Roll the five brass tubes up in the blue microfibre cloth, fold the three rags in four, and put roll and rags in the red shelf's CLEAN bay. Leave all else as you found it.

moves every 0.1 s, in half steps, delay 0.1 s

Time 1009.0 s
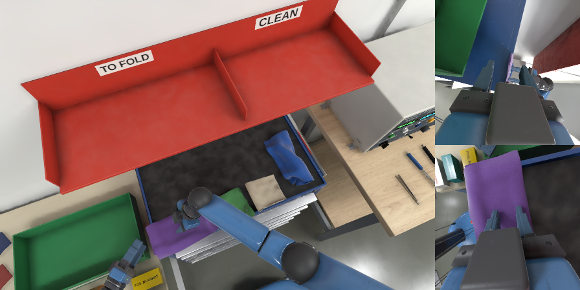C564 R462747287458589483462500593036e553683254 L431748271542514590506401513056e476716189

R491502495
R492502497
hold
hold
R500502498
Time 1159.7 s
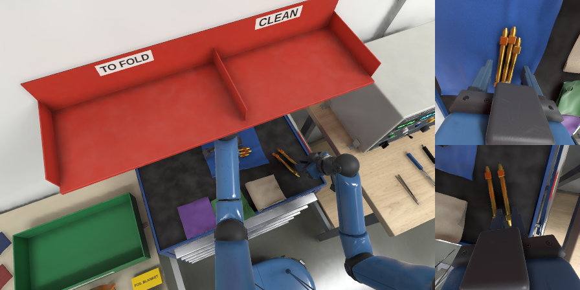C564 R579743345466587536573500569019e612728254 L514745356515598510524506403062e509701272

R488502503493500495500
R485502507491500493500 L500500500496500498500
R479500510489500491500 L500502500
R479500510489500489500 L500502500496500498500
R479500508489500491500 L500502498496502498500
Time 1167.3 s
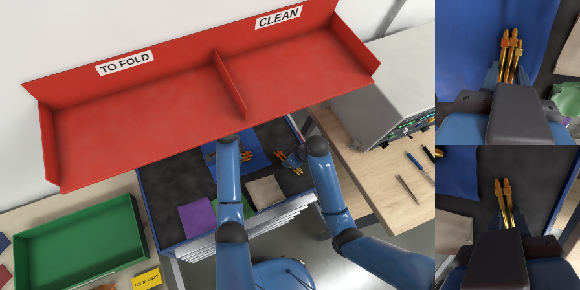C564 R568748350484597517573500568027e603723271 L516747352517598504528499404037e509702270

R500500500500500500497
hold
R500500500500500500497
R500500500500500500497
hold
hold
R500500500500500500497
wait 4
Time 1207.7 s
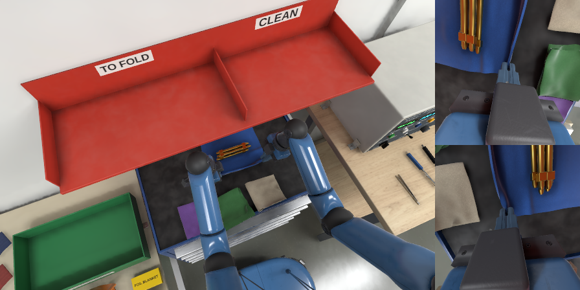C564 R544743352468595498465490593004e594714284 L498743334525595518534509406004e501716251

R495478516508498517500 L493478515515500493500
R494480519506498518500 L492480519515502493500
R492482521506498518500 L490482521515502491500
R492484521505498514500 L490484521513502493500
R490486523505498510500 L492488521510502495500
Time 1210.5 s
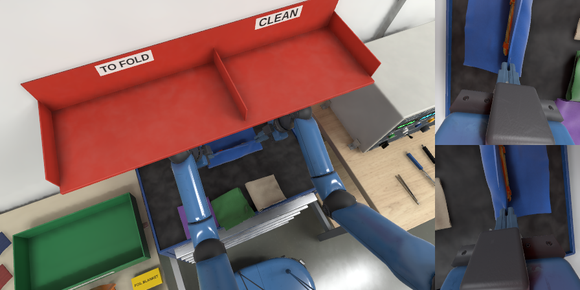C564 R537736370450586501466479592004e594706296 L491736352536587533534521408004e494709259

R495502510496500496500 L495502510494500501500
R495504510496500496500 L495504510494500503500
R495504512497500494500 L495504510496500502500
R495504510497500494500 L495504510494498503500
R497504508498502496500 L497504510
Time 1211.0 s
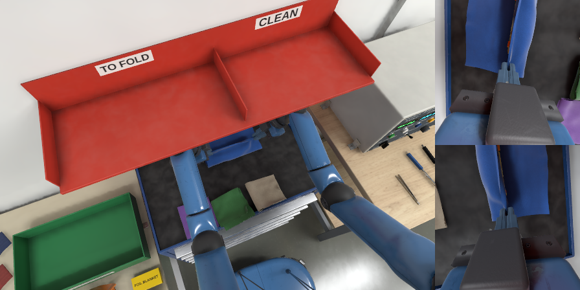C564 R536737373453588498465484592004e591701301 L489737355536589528534516407004e493705264

R499504506498502496500 L499502506496500500500
R498500504 L498500502
hold
hold
hold
R500502500500500498500 L500502500
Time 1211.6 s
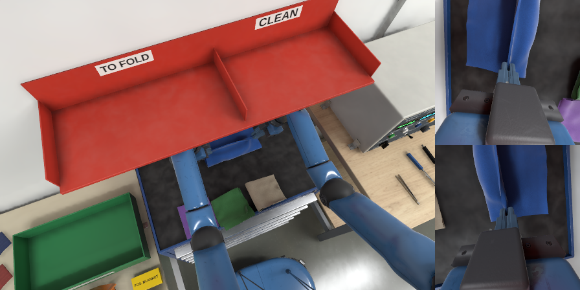C564 R535738374455589497466486593004e590698303 L489738356535590526534514407004e492703267

R498504502500500496500 L500504502498500502500
R498506504500500496500 L498506504494498505500
R498508504497500494500 L496508504494498505500
R498508504497502492500 L499508506494500505500
R498506504499502492500 L499508506494500505500
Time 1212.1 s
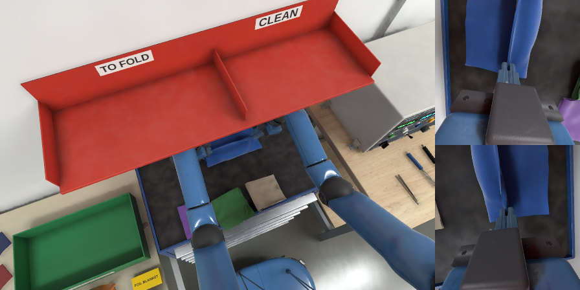C564 R535739375458591496465488593004e589696304 L488739357533591524534512407004e493701268

R498506504499500494500 L498506504496498502500
R498504504500500496500 L498504502496498502500
L498502500
hold
hold
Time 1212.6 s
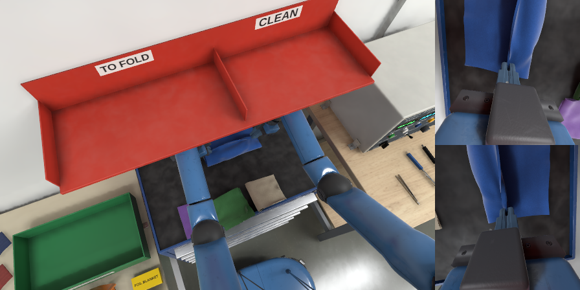C564 R534741376463593496465490593004e587694305 L488741358530593520535509407004e493699271

hold
R500500498500500498520 L500498500500500500520
hold
R500500500
hold
hold
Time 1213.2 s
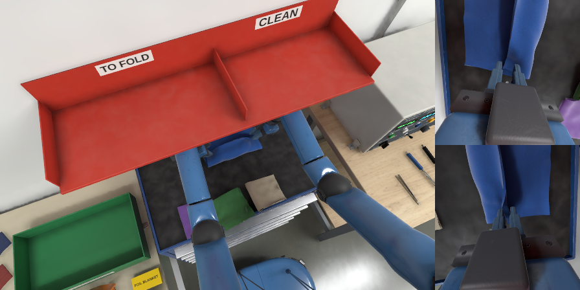C564 R534741376464593496465491593021e587694305 L488741358530593520535509407024e493699271

hold
hold
hold
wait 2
R499498506504504504500 L499498506504494502500
R495494514509510505500 L495496512508486501500
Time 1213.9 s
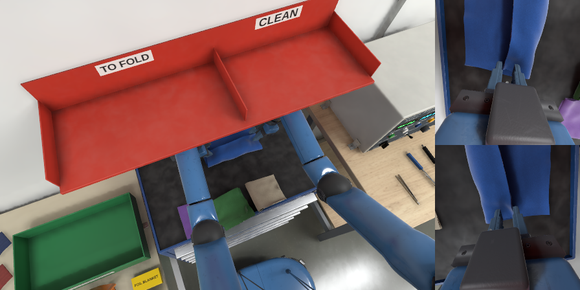C564 R534741376463593496466490593024e587694305 L488741359530593521535509407024e493699271

R494492521513514507500 L492494519510480503500
R492492525517518509500 L488494523514476503500
R492494525515522509500 L488494525514474503500
R492496523511524507500 L490496523512472501500
R494498519507526507500 L494498519510472499500
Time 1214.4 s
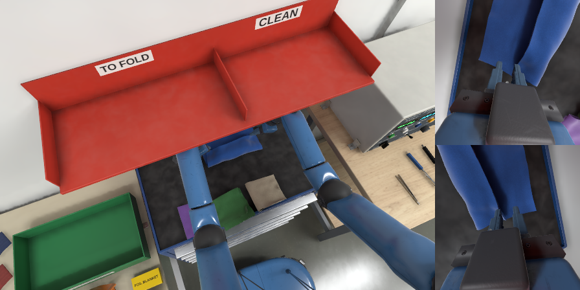C564 R532739383458589514483477596024e588698302 L485739365521590537554520418024e494702268

R495498516505528508500 L495500516508472499500
R497498516505530508500 L497498516508470499500
R497500514505530510500 L497498516508470499500
R495500516505530510500 L495500516508472499500
R497500516505530508500 L495500516508472499500
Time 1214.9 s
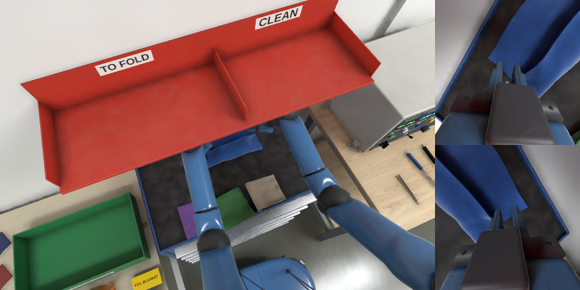C564 R531739387457585530512472595024e589702298 L484739369510587548575525438024e497705266

R497498514505530508500 L495500514508472497500
R495498514503530508500 L495498514508472497500
R495500514503530508500 L495498514508472499500
R497500514505530508500 L497500514508472499500
R499500514503528508500 L495500514508472497500
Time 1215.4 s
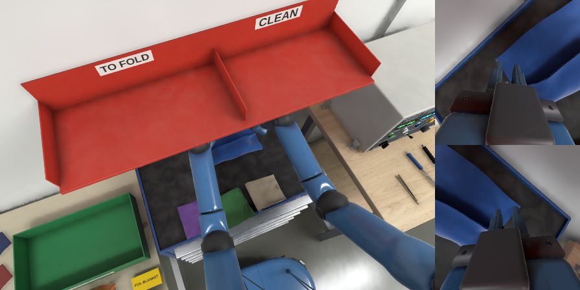C564 R530739392462581545541471587024e588704295 L482739374497583556589528463024e500706265

R499498514501528508500 L495498514508472495500
R499500512499530508500 L497500512505472493500
R499502510495528510500 L497502508503474490500
R499502510493528511500 L497502508503474488500
R499502510491528511500 L497502508503474488500
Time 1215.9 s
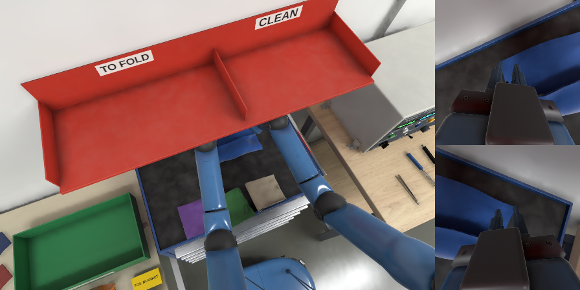C564 R530740395468579553565478572024e586704294 L481740377488581558597522489024e502706265

R499502508491528511500 L497502508503474488500
R499502510493528509500 L497502508503474488500
R499502510493528509500 L497500508503474488500
R499502508493528511500 L497502508503474486500
R499502508493528511500 L497502508501474486500
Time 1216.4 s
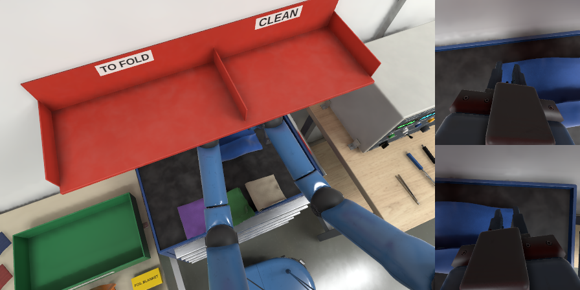C564 R529741398475580554584490553024e583701296 L480740380483581556598510515024e502704268

R499502508491526511500 L497502508501474488500
R501500508493522509500 L499500506503478492500
R501500506497516506500 L498500504501484494500
R500500500498508502500 L498500502500492496500
R500498500
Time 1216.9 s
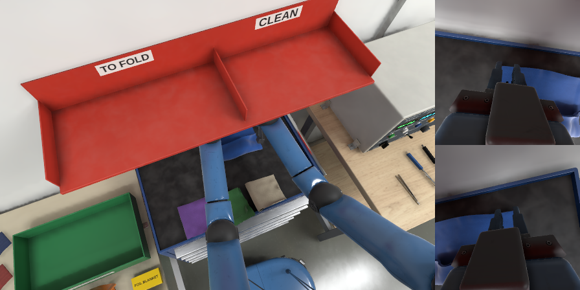C564 R529741400480582554594500535024e581697299 L480741382480582554594501534024e503701271

L500500498
hold
hold
R498502502498500500500 L500502500
R496506504 L498504502498500498500
R495508509496500498500 L494508503496500498500
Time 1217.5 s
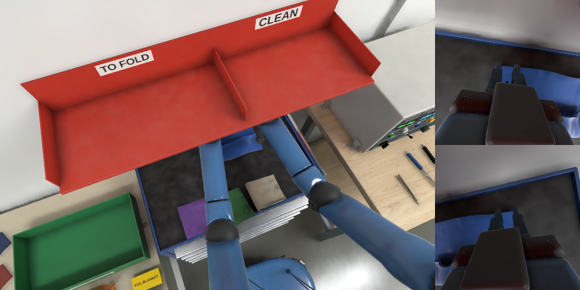C564 R529741400480582554594500535024e580696300 L480741382480582554594501534024e503700272

R495512509494500499500 L492510503496500498500
R495510509494500499500 L494512503496500496500
R497512506496500498500 L496510502
R498508504 L498508500498500500500
R500508500 L498508500
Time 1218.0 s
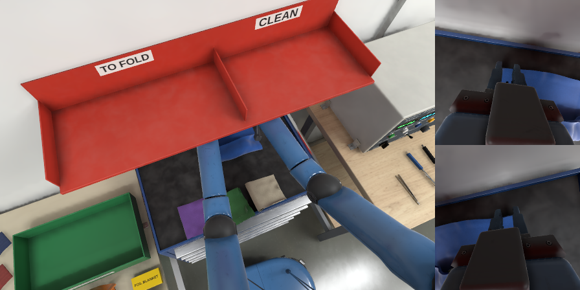C564 R527744403481585550594500534024e578690304 L478744383482584551594499534024e501697274

R500506498 L500506500
R500506498 L500506500
hold
hold
R500500500
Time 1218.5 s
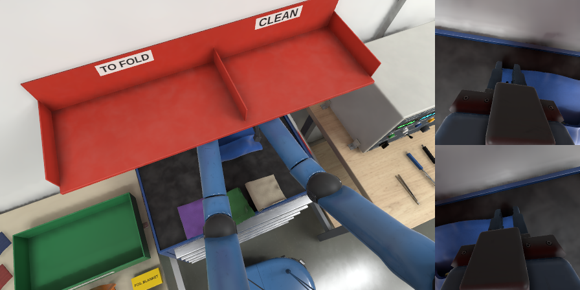C564 R527746403481585550594500534024e578689304 L478746383482585550594500534024e501697275

hold
R500500500
R498504502 L500502500
R498506504 L500504502
R500506502 L500506504
R500508502 L498506504
L498506502
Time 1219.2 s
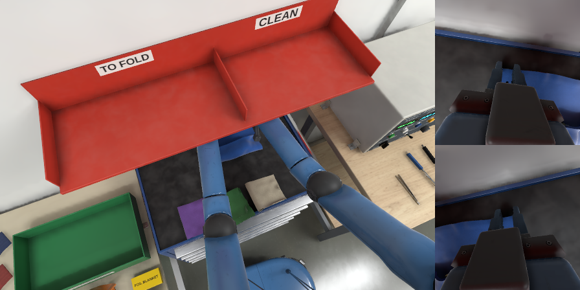C564 R527747403481584550594500534024e577688305 L478747383481584550594500534024e501696275

R500508502
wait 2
R498510502498500498497 L500506502500500498497
R496510502 L502508504
R494510501 L504508504498500500500
R494510499 L506508503
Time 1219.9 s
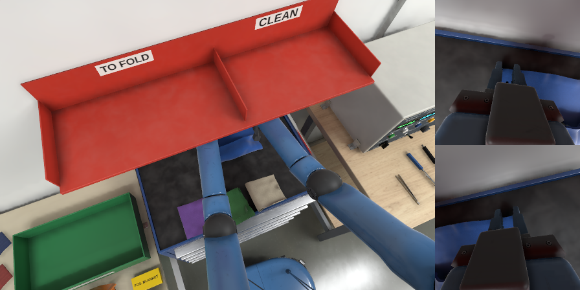C564 R527747404482585550594500534024e577686306 L478747384482584551594499534024e501696275

R496510498500500500497 L504510504
R494512499 L504510504500500500497
R494512499498500500497 L506510503
R494512497 L506510503498500500497
R494512499498500498497
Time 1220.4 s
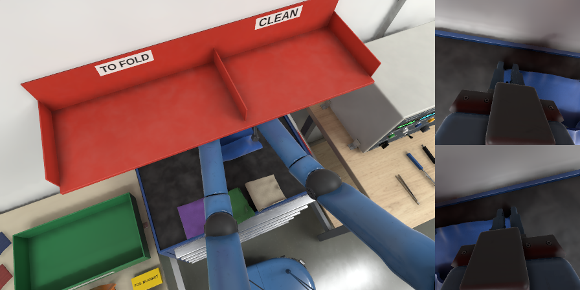C564 R525747403481584550594500535015e576685306 L479747384481584551594500534018e502695276

R496514500 L500512502498500498497
R498514500498500500497 L500512502
L498512502500500500497
R500514500498500500497
L498512502498500498497
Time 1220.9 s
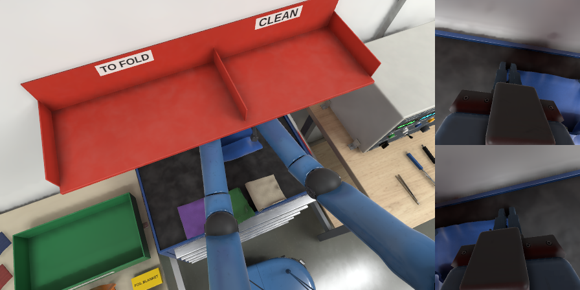C564 R524747403481584550594501534009e575684306 L480747385482584551594500534009e502695276

hold
L498512500498500500500
R502514500498500498497
L498512502498500500497
hold
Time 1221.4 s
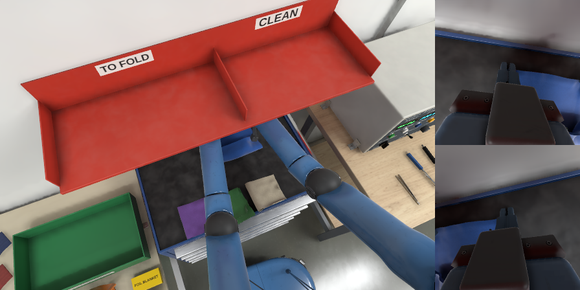C564 R524747403481584550594501535004e575685306 L480747385482584551594500534005e502695276

hold
R502506498500500498500 L500500498
R502496496500500498504 L500486496
R503482494502500500500 L501472494502500502504
R505468490506500501500 L505464490506500503500
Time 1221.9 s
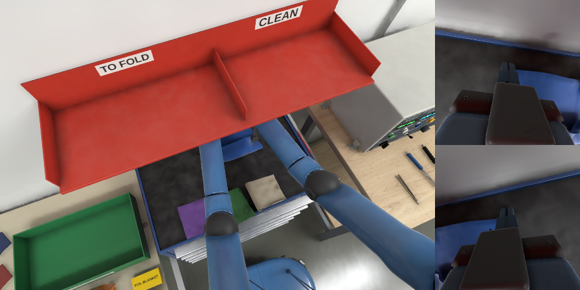C564 R525746403481584550594500535003e576687305 L480746384482585550594500534003e502696276

R507462483510500503500 L507462483508500503500
R508462479512500503500 L508462481510500503500
R508464479512500503500 L508464479512500505500
R508468479510500505500 L508468479512500505500
R510472477510500505500 L508472479510500505500
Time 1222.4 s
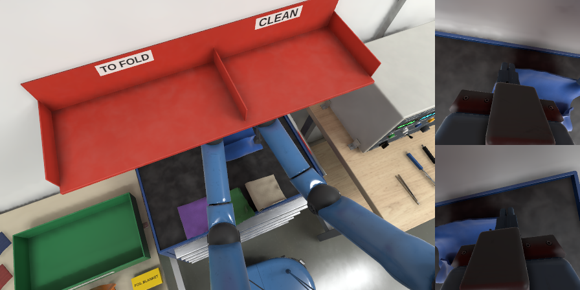C564 R526737399479579558594499535004e580699297 L482735380479579557594500534003e504703269

R510476475512500503500 L510476475510500505500
R512478473512502503500 L511478471510500503500
R511478471510502503500 L511478471510500503500
R510482475506500503500 L510482475508500503500
R506488481504500502500 L506488481506500501500
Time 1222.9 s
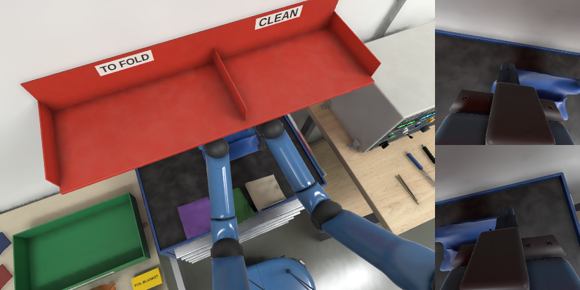C564 R529730391477572566594499534004e584709288 L485728373476572565594500534003e507712259

R503496492 L503494492
R502500498502500500500
hold
R500500500
hold
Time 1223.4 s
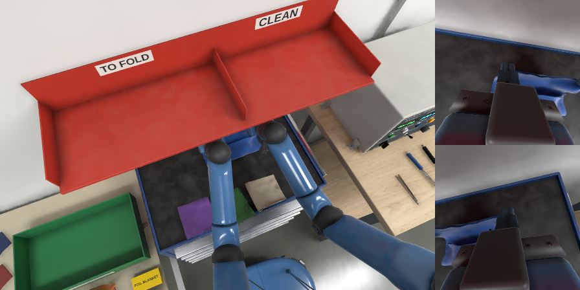C564 R530728389476570567594499534004e586711285 L485727371476570567594500534003e507713257

hold
R503498492 L505500490500500502500
R507496483500498502500 L508500481
R510496473 L512500473
R513496467 L515502467
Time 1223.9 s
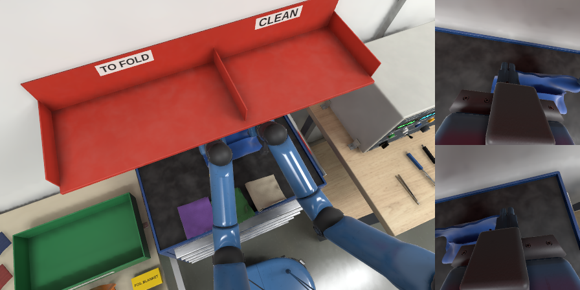C564 R531728387475570567594500535004e586712284 L486727369475570567594500534003e508715255

R513500463 L515506465502498502500
R513506467 L513510465
R512510473 L512510473500500500500
R508510479 L508508481
L505506490
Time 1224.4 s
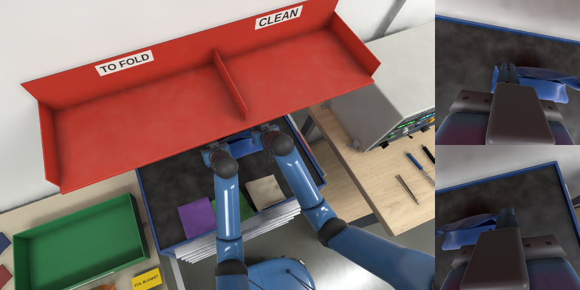C564 R535729378475570567594500535004e590717277 L490729360474569568594501535003e510719247

R502502498
hold
hold
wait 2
R501502494 L501500494
R505504488502500502500 L505504488502500500500
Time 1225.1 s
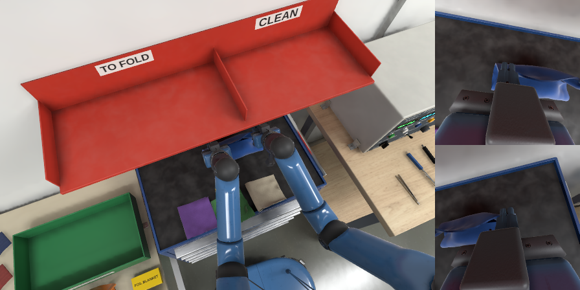C564 R535729377475570567594500535004e591718275 L491729358474569567594501535003e510720245

R508506479504500502500 L508508479
R510508475 L508508475502500500500
R510510475502500502500 L508510475502500500500
R508514477502500502500 L508514479504500502500
R507514483504500500500 L507514483
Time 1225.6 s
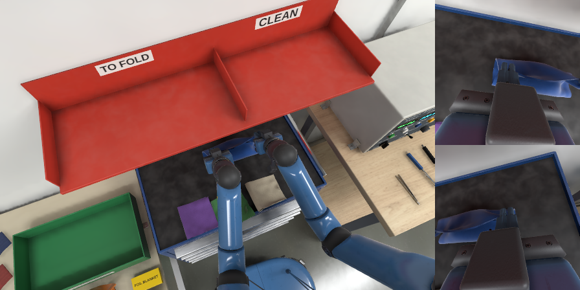C564 R537732372474568569594501535004e594721270 L493732353475568569594500535003e511723239

R505512488 L505510488
L503506494
hold
hold
hold
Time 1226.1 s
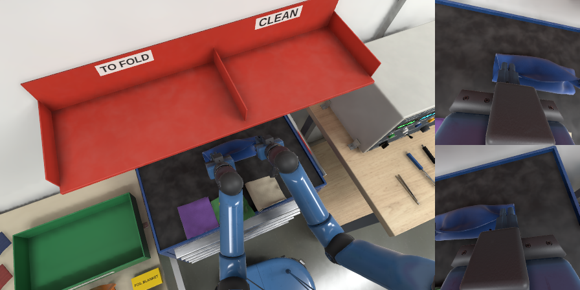C564 R538734369474567570594500535004e596723266 L494734350474567569594500535003e511724235

R502502498 L502500498502500500500
R504506496502500502500 L502504496504500502500
R503508494504500502500 L503506494504500502500
R503508492504500502500 L503508492504500502500
R503510492506500503500 L503510494506500501500
R503510494 L501510494506500501500
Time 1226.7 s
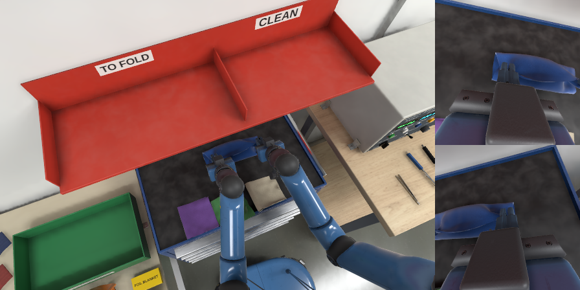C564 R539736368473565571594500535004e598724264 L494735349474565571594500535003e512725232

R502508496504500502500 L501508494504502502500
R502506496504500502500 L502506496504500502500
hold
R500500500
hold
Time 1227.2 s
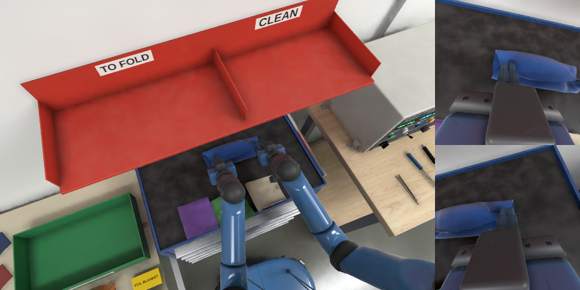C564 R539738367472562574594501535004e600725261 L495738348473561574594500535003e512726229

hold
R500500500500500500520 L500500500500500500521
hold
hold
hold
hold
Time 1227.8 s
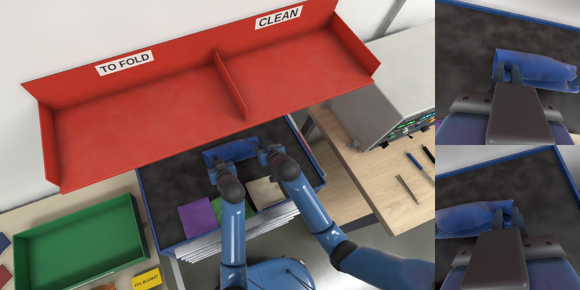C564 R539738367472562574594501535024e600725261 L495738348473561574594500535024e512726229

hold
hold
hold
hold
hold
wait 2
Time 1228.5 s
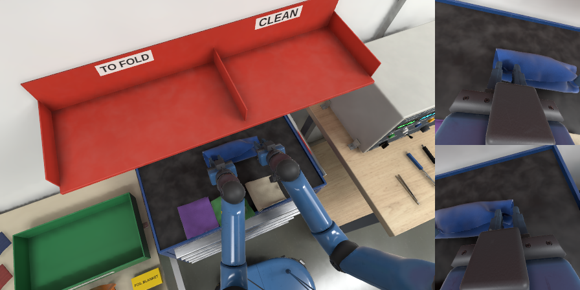C564 R539738367472562574594501535024e600725261 L495738348473561574594500535024e512726229

hold
hold
hold
hold
hold
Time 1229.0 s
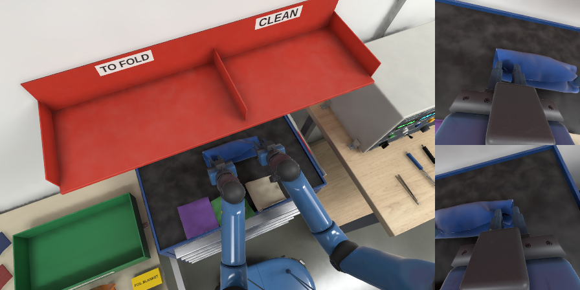C564 R539738367472562574594501535024e600725261 L495738348473561574594500535024e512726229

hold
hold
hold
hold
hold
hold
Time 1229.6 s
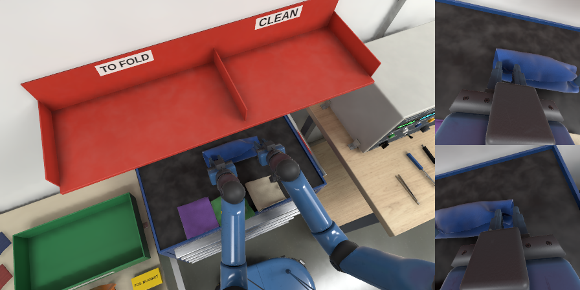C564 R539738367472562574594501535024e600725261 L495738348473561574594500535024e512726229

hold
hold
hold
hold
hold
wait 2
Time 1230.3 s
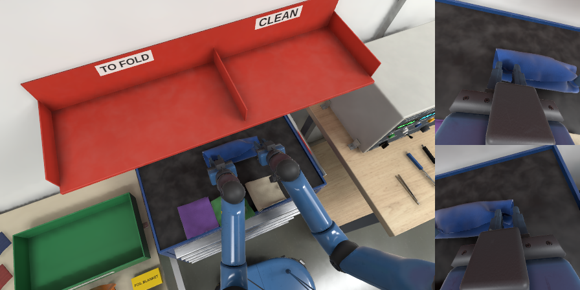C564 R539738367472562574594501535024e600725261 L495738348473561574594500535024e512726229

hold
hold
hold
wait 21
R506492481 L507492483
R515486465 L513486465
